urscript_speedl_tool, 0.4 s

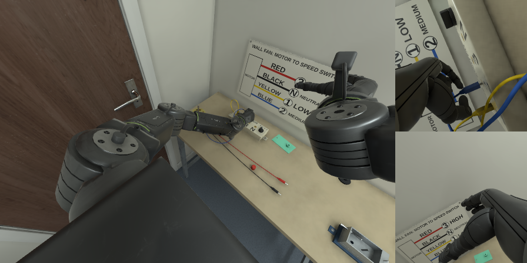R 263 186 272, -1 37 93, 99 -10 5, 81, tips 13 -10 103, 18 89 104, 3 90 105, -11 90 102, -24 88 86. L 252 586 579, 1 38 93, -100 6 -1, 7, tips 13 -24 90, 15 -50 92, 6 -38 53, -8 -36 47, -18 -35 42. Camera 657, 0 79 61, 100 0 0

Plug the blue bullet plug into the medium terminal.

speedl(in_tool([0.000, 0.000, 0.000, 0.00, 0.00, 0.00]), a=5) # right
rq_move(0) # right
set_thumb([0.000, 0.000, 0.000]) # right
set_index([0.000, 0.000, 0.000]) # right
set_middle([0.000, 0.000, 0.000]) # right
set_ring([0.000, 0.000, 0.000]) # right
set_little([0.000, 0.000, 0.000]) # right
speedl(in_tool([0.000, 0.000, 0.000, 0.00, 0.00, 0.00]), a=5) # left
rq_move(236) # left
set_thumb([0.003, -0.005, 0.002]) # left
set_index([0.000, 0.000, 0.000]) # left
set_middle([-0.002, 0.001, 0.020]) # left
set_ring([0.000, 0.003, 0.015]) # left
set_little([0.000, 0.005, 0.016]) # left
